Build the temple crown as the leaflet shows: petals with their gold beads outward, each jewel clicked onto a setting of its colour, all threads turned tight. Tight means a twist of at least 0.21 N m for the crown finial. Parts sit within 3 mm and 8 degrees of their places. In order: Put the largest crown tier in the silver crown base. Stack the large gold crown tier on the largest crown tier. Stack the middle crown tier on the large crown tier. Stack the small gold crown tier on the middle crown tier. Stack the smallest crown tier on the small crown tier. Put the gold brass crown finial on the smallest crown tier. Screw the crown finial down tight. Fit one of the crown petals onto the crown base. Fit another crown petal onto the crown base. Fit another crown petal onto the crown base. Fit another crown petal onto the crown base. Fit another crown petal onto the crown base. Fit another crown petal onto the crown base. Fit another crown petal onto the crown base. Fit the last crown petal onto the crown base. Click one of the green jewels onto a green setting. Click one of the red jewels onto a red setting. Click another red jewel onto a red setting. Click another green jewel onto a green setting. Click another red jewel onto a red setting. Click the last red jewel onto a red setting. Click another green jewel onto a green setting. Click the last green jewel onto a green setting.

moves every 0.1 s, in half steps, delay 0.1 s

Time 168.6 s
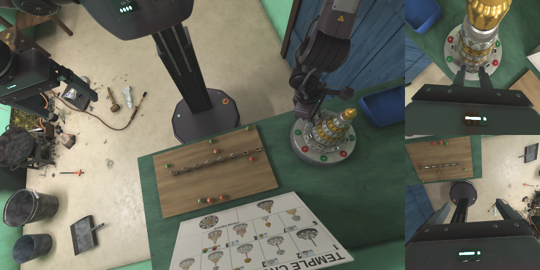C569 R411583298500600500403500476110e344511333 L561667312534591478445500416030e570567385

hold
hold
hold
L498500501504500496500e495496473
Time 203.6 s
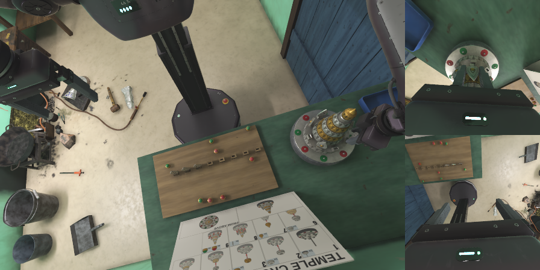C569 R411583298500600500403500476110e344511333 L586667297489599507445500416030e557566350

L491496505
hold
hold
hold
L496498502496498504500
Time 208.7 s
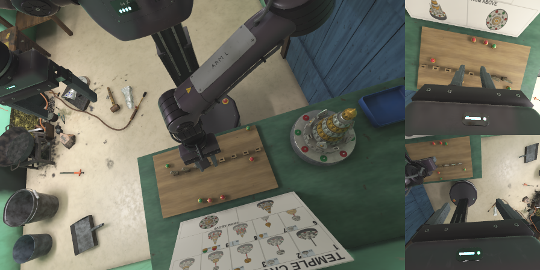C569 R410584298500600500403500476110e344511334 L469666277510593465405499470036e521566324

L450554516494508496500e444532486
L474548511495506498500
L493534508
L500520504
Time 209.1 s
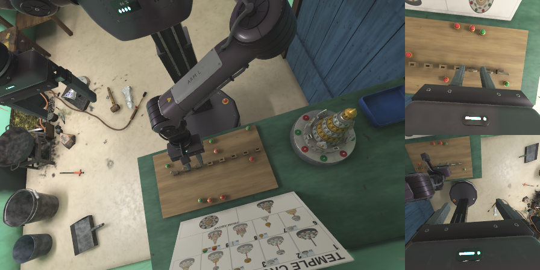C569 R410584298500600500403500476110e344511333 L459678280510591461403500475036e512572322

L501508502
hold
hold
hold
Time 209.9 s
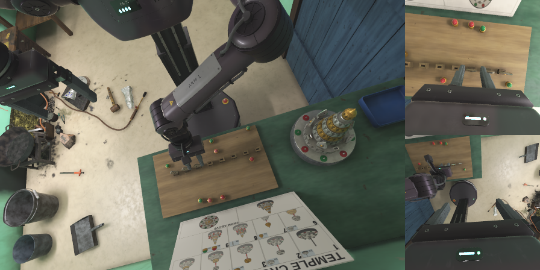C569 R410584298500600500403500476110e344511333 L460680280510591461403500475036e512573322

hold
hold
L503514501
L503530501
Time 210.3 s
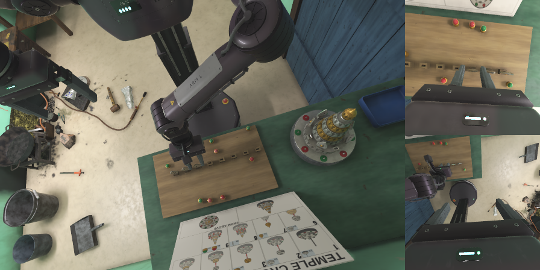C569 R410584298500600500403500476110e344511333 L460681280510591461403500475036e512574322

L502532504
L502522504
L502512504
hold
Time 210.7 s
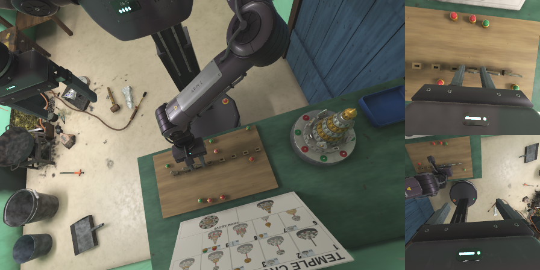C569 R410584298500600500403500476110e344511333 L460687280510591461403500475036e511577323

L501498502
L501498502500502500464
hold
hold
hold
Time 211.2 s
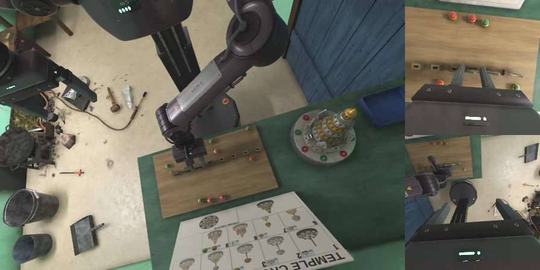C569 R410584298500600500403500476110e344511333 L460687280510591461403500476033e511577323

hold
hold
L504496503
L504482503
L504466503499498498500
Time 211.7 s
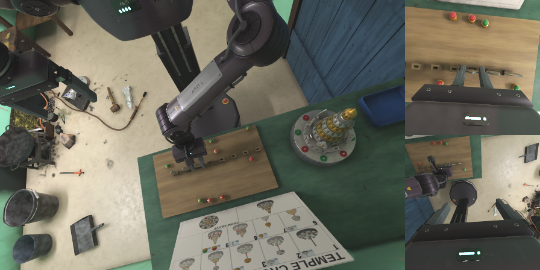C569 R410584298500600500403500476110e344511333 L460685280509591461403500476030e512576323

L509452504499492498500
L520444508500486500500
L550438510500478500500
L576438518500472500500e557462511
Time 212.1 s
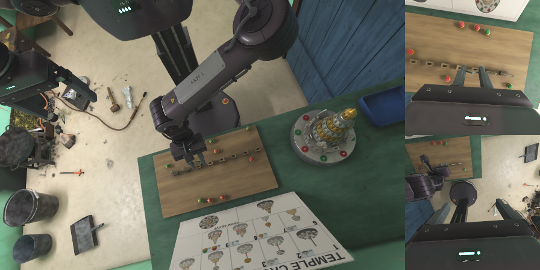C569 R410584298500600500403500476110e344511333 L465674281514591462406500466030e517570323

L591444521500466500500e560464517
L596454521500462500500e556472521
L591462521500462500500
L584468520502462499500e539472519
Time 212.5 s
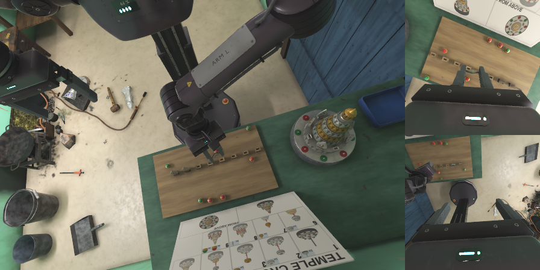C569 R410584298500600500403500476110e344511333 L485663286523591466419499442030e530563328

L581474519502462499500e527462513
L577478519500462500500e530468519
L574480518500462500500e524470517
L573480517500462500500e522468518
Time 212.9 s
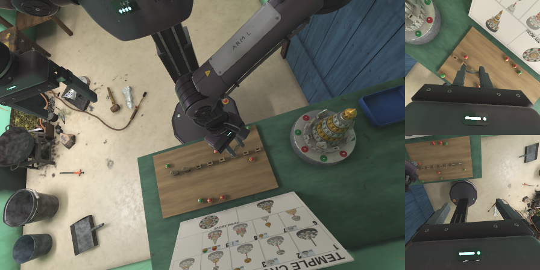C569 R410584298500600500403500476110e344511334 L502658289532591475439499421030e537556332

L574484518502462499500
L575488520502462499500e523482520
L574488518500462500500e522474520
L576488518499464498500e525482523
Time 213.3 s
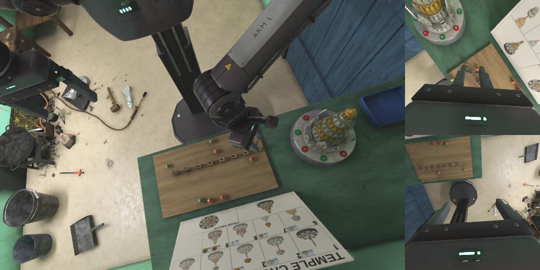C569 R410583298500600500403500476110e344511334 L518655293537592485464500407030e543550337

L580492520499464498500
L584496520500462500500
L591502521500462500500
L598508525500464500500
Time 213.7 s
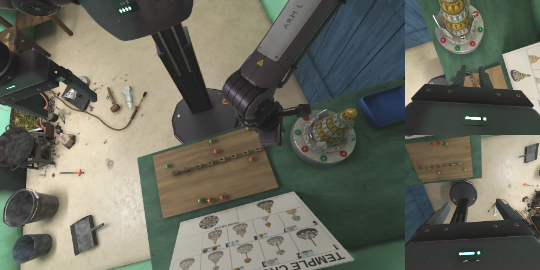C569 R410583298500600500403500476110e344511333 L537655296540591496492500400030e550551344

L599520524500466500500
L594532522500468500500
L570540518499474498500
L544544511499482498500
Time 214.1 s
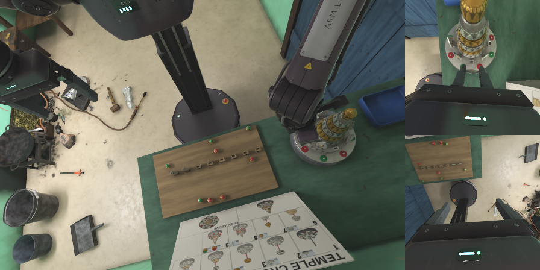C569 R411583298500600500403500476110e344511333 L557661301540591506516500401030e556555350

L519532506500490500500
L504520503500496500500
hold
hold
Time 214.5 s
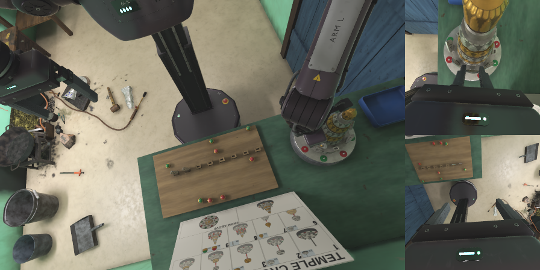C569 R410583298500600500403500476110e344511334 L559667302540591508520500402030e556559349

hold
hold
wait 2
L498500501
L496500500
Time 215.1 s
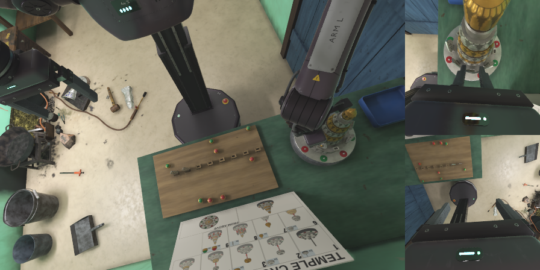C569 R410583298500600500403500476110e344511333 L559667301540591508520500402030e556559349

hold
hold
hold
L499504503
L500510504500498500500
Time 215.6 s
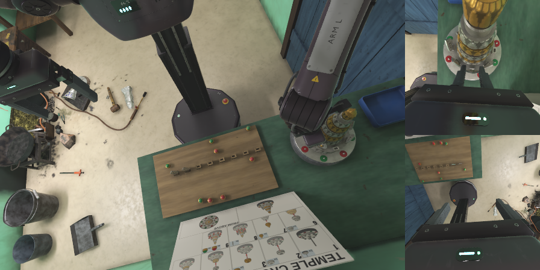C569 R410583298500600500403500476110e344511333 L559667301540591508520500402030e556559349

L499514503
L498514501
L499514503
L499512503
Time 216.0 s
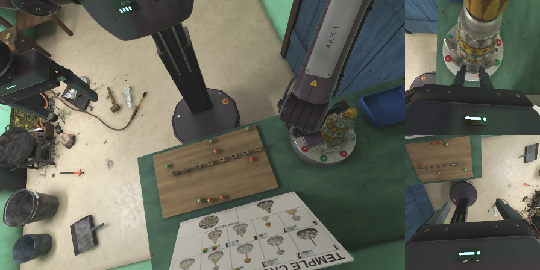C569 R410583298500600500403500476110e344511333 L559670301540591509521500402030e555561348

L499506503
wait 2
L499500503500500500510
L499500503500500500505
hold
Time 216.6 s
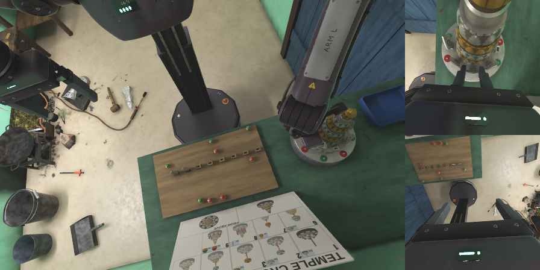C569 R410583298500600500403500476110e344511333 L559672302540591509521500402030e555562348

hold
hold
hold
hold
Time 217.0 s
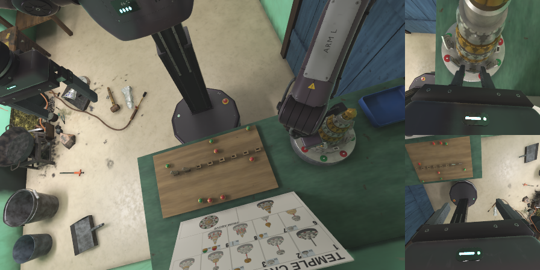C569 R410584298500600500403500476110e344511333 L559672302540591509521500402035e555562348

hold
L496488500
L487468497
L473450496498496501500
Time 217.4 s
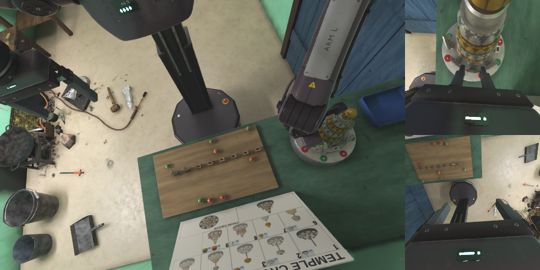C569 R411583298500600500403500476110e344511334 L558669301540591509521500402035e555560348

L454442494498488505500
L432446490497478508500
L410456485497472508500e461476459
L399470482498468510500e447464448
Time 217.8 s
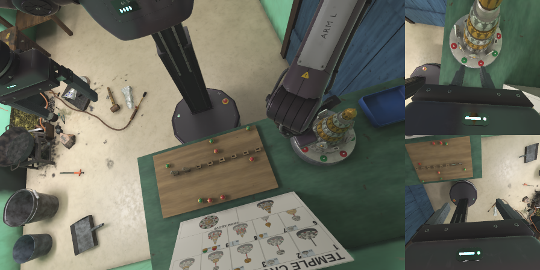C569 R411583298500600500403500476110e344511334 L544658299534593512535499406035e552555345

L398480480496464511500e443466450
L405488481495464512500e451478460
L414494485494464510500e466498472
L419498487492464511500e473508478
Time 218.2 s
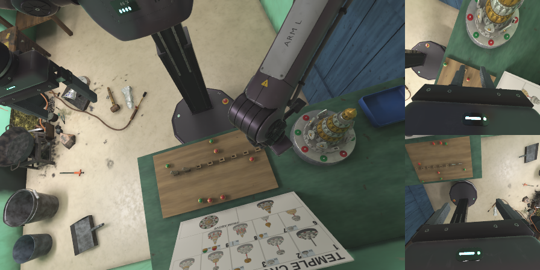C569 R410584298500600500403500476110e344511334 L523655294522596516559499419035e542550336

L425502489492466511500e471500479
L428504487491466509500e475504481
L428504487491464509500e481516485
L428506487491464509500e487520488
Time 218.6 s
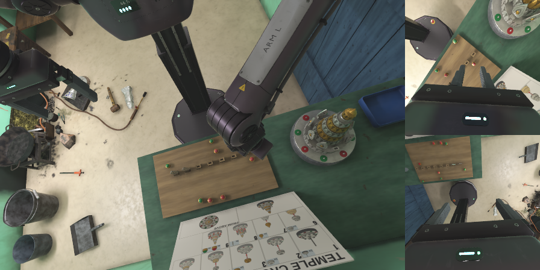C569 R410584298500600500403500476110e344511333 L506656291511598514578500438035e537552333

L433508487488466508500
L434510489488466506500
L432510490489466505500
L431512488489464505500
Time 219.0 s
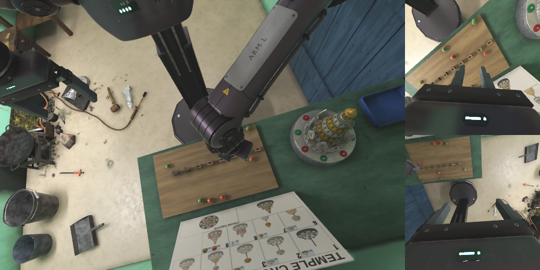C569 R410583298500600500403500476110e344511334 L491658287504600508592500461035e534556330

L428512487487464505500
L426516486487466505500e467524483
L423518485488466504500e456524475
L419522482487464502500e448538477
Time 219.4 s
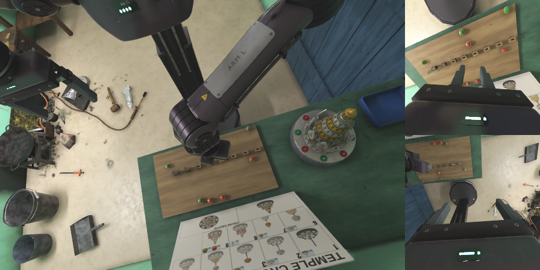C569 R410583298500600500403500476110e344511334 L475662284500600500599500487035e527562326

L413528483487464500500
L411536484487466500500
L410544483488468499500
L426548486488472499500
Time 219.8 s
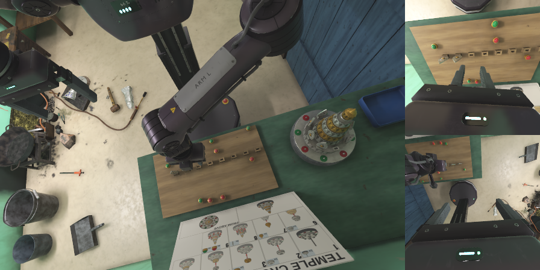C569 R410583298500600500403500476110e344511334 L455670279502600491599500513035e511572322

L451548491491480500500
L476542497494486501500e467544506
L494528501e485532505
L504514503497498499500e493516504
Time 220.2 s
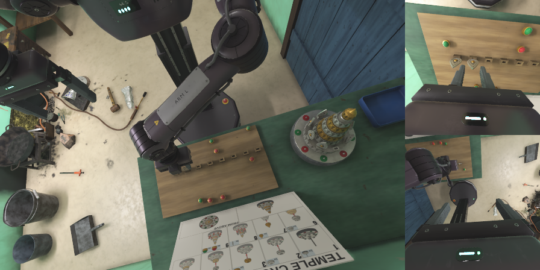C569 R410584298500600500403500476110e344511333 L448679278503599487597500525035e503580322

hold
hold
hold
hold
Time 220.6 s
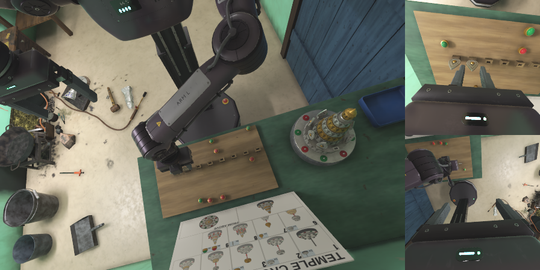C569 R410584298500600500403500476110e344511333 L448680278504599486597500525035e503581322

L502500504
hold
L504500504
L504500504
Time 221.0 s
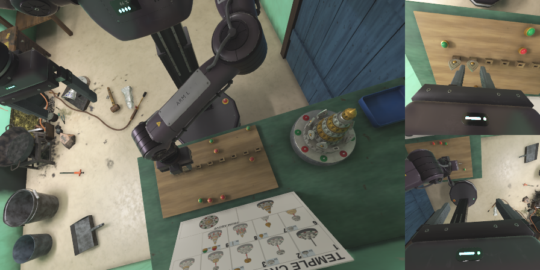C569 R410584298500600500403500476110e344511333 L448680278504599486597500525035e503581322

hold
L502498504
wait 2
L501510502
L501526502
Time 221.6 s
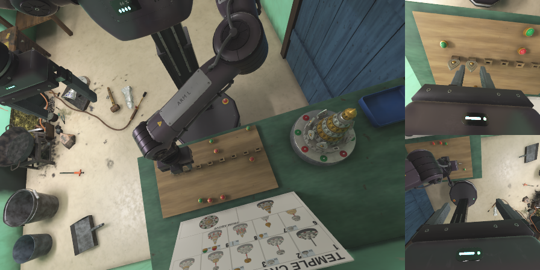C569 R410584298500600500403500476110e344511333 L448680278504599486597500525035e503581323

L500530504
L502524504
L501514502
hold
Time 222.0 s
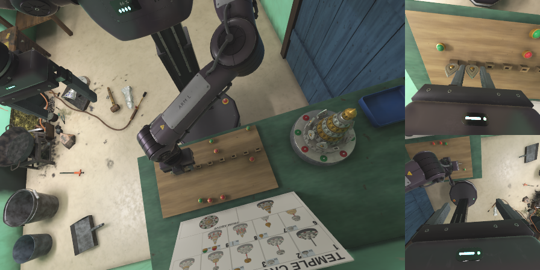C569 R410584298500600500403500476110e344511333 L448687278504599486597500525035e502585323

hold
L502498504500498500465
hold
hold
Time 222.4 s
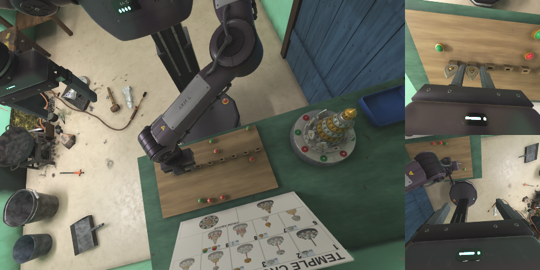C569 R410584298500600500403500476110e344511333 L448687278504599486597500526035e501585323

hold
hold
hold
hold
L501486502
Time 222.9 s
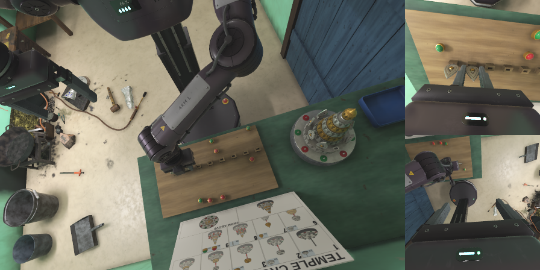C569 R410584298500600500403500476110e344511333 L448687278504599486597500526030e501585323

L501470502
L504456500500508500500
L512450501500516500500
L527444495501524502500
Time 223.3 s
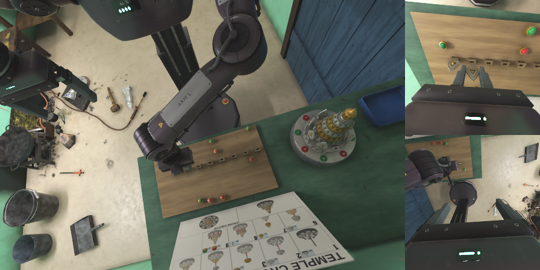C569 R410584298500600500403500476110e344511333 L449679278503599486598500520030e505580323

L543440492501532502500
L558444486500536500500
L563452488500538500500
L564460490500538500500
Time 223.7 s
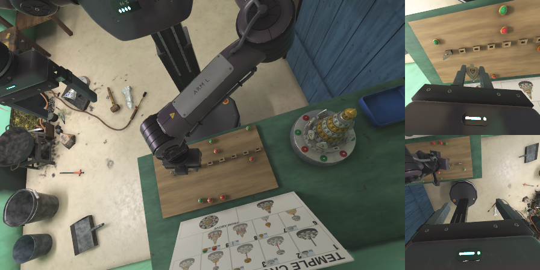C569 R410584298500600500403500476110e344511333 L460667275499599486600500494030e518571324

L563466491500538500500
L562472493500538500500
L560476494500536500500
L559478497500536500500
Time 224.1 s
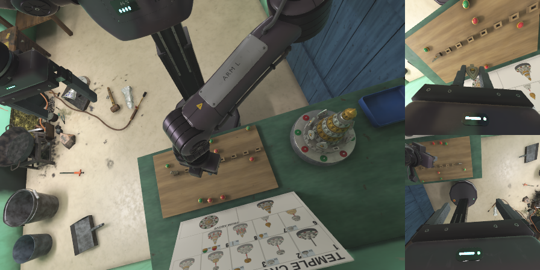C569 R410584298500600500403500476110e343511333 L474661273495599487594500465030e529565328

L559480497500538500500e532470515
L555482499500538500500e529474517
L553482498499536498500e528480515
L552486501499536498500e523482515
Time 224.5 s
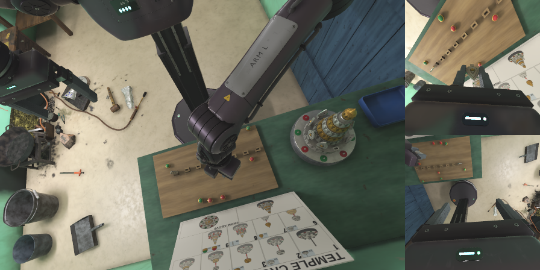C569 R410584298500600500403500476110e343511334 L486657272492599489580500440030e537560332

L550486502500538500500
L549488504502538499500
L548488502500538500500
L548488502500538500500
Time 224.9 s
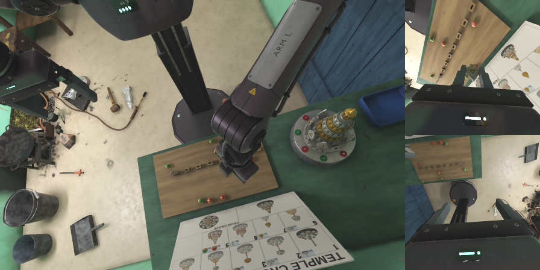C569 R410584298500600500403500476110e343511333 L497654272489599492560500420030e542556335

L547490503500536500500
L547490503500536500500
L546492506500538500500
L546492506500538500500
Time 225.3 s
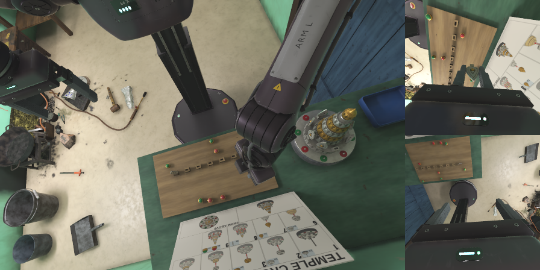C569 R410583298500600500403500476110e343511333 L507652272487599495535500406030e545553338

L546492506500538500500
L547492508499538498500
L547492508499536498500
L545494509500536500500
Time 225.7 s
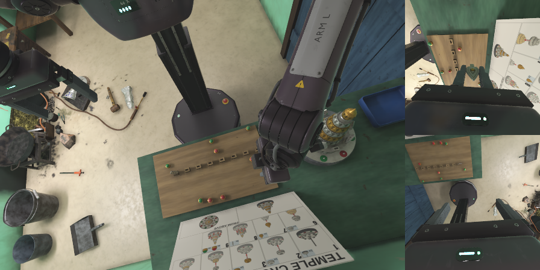C569 R410583298500600500403500476110e343511333 L517651273486599499507500400030e546550340

L547496508500538500500
L547494510500538500500e500502500
L547494510500538500500e503510501
L548498511500538500500e503508501
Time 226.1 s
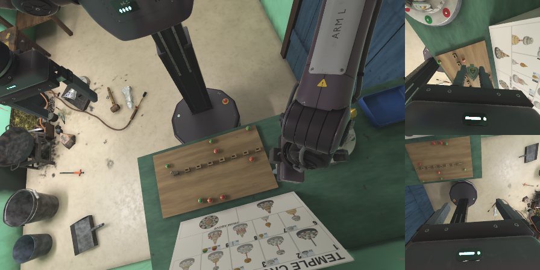C569 R410584298500600500403500476110e343511334 L528650274486599503478500402030e548550341

L548498511500538500500e502510499
L549498513500536500500e498508496
L550498515499536498500e496502496
L553498516499538498500e496502496
